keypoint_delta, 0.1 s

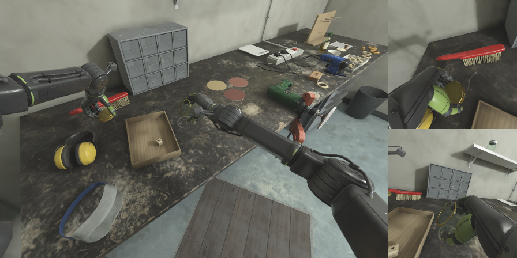R -21 430 540, -56 76 34, -10 -46 88, 65, tips 15 6 124, 21 86 125, 4 86 125, -12 88 122, -28 89 108. L -376 459 563, 17 98 10, 93 -13 -33, 59, tips 15 -9 124, 21 -82 125, 4 -84 125, -13 -78 121, -27 -80 109. Camera 560, 0 70 71, 100 0 0

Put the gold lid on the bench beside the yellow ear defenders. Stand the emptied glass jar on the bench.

R524517506466472507484493485t498529497i500486499m500494499r500497500l501494501 L504512506470509494499498490t501467494i499516498m501512497r501504500l500500500
